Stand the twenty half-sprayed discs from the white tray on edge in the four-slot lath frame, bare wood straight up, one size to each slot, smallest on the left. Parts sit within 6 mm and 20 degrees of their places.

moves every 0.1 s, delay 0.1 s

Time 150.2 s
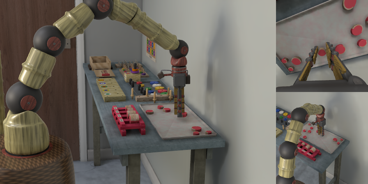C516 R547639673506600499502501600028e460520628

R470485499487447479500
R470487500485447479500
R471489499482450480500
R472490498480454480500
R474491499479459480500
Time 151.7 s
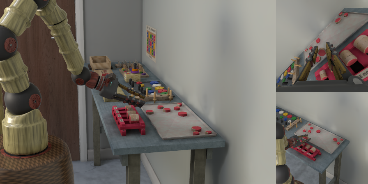C516 R502627673591538517492555417028e410512613

R461498499452487469500
R466502499458492474500
R474506499467496480500
R486509498481499488500
R495511498
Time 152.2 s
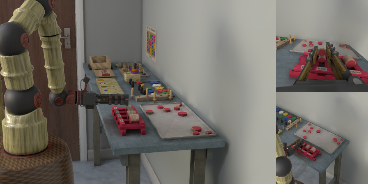C516 R484627674597507522523479405028e409521632

R500507497
hold
R500499498
hold
hold
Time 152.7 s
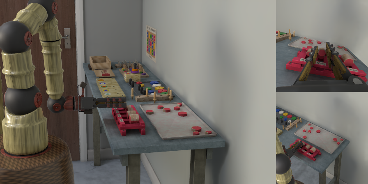C516 R483630673598504521522472406028e410525638

R501503500
R502507499500501499500
R502510499
R501509499
R500507499
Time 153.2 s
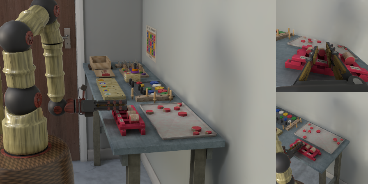C516 R483634673598503520521472406028e411528641

R500505499
R501502499
R502500499500500500510
R501499499500500500507
hold
